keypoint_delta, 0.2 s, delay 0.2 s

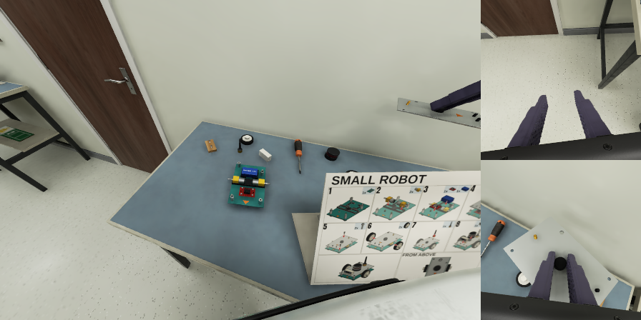R 566 213 423, -4 82 57, 100 1 5, 21. L -682 398 141, 0 88 47, 99 8 -15, 48. Base. Camera 1366, 0 72 70, 100 0 0

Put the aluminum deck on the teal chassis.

R383456509548504497505504486 L500500500500500500500500500 B500500500
